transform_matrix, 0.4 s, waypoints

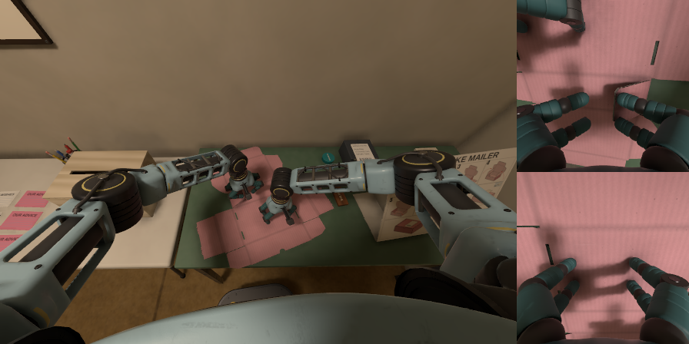R 398 -119 15, 0 0 -100, -23 97 0, 70, tips 19 -43 129, 19 43 129, -19 43 129, -19 -43 129. L 494 -14 39, 3 -13 -99, -24 96 -14, 30, tips 19 23 109, 19 -23 109, -19 -23 109, -19 23 109. Base. Head -8 55. Camera 121 -10 703, 57 -8 -82, -14 -99 0
right matrix: -0.973 -0.232 -0.001 0.398 -0.232 0.973 0.000 -0.119 0.001 0.000 -1.000 0.015; gripper: 0.070; thumb: 0.019 -0.043 0.129; index: 0.019 0.043 0.129; middle: -0.019 0.043 0.129; ring: -0.019 -0.043 0.129
left matrix: -0.971 -0.235 0.034 0.494 -0.238 0.962 -0.135 -0.014 -0.001 -0.139 -0.990 0.039; gripper: 0.030; thumb: 0.019 0.023 0.109; index: 0.019 -0.023 0.109; middle: -0.019 -0.023 0.109; ring: -0.019 0.023 0.109
base: 0.000 0.000 0.000
head: -0.137 0.960

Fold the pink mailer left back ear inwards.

right matrix: -0.973 -0.231 -0.005 0.398 -0.231 0.973 0.000 -0.120 0.005 0.001 -1.000 0.005; gripper: 0.072; thumb: 0.019 -0.043 0.130; index: 0.019 0.045 0.130; middle: -0.019 0.045 0.130; ring: -0.019 -0.043 0.130
left matrix: -0.971 -0.235 0.033 0.495 -0.238 0.962 -0.135 -0.019 0.000 -0.139 -0.990 0.025; gripper: 0.031; thumb: 0.019 0.024 0.109
head: -0.136 0.960
